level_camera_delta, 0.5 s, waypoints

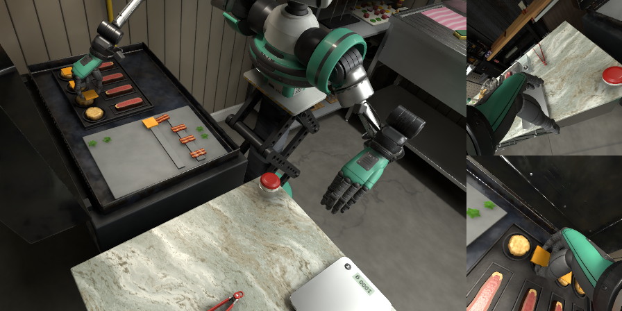R -389 786 976, 0 100 0, -80 0 -60, 23, tips 14 20 124, 15 73 126, 7 43 69, -9 41 61, -21 40 55. L 362 655 533, 0 100 0, 76 0 65, 96, tips 15 12 123, 21 -106 124, 4 -106 125, -13 -107 122, -28 -104 102. Base. Camera 848, 10 72 69, 99 -14 0

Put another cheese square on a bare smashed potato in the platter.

R476506515500502500485t501504500i500495499m500500500r500500500l501500501 L500500500 B500500500
